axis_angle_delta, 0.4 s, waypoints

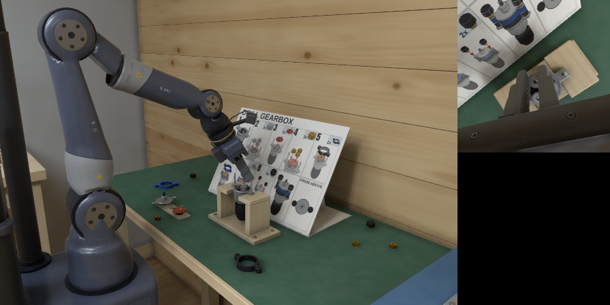R 441 -70 143, 47 -17 -87, -34 -94 0, 13. Base. Camera -193 -830 492, 58 77 -28, 80 -60 -1

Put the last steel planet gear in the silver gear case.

position: 0.0 0.1 -0.2; gripper: 0.0
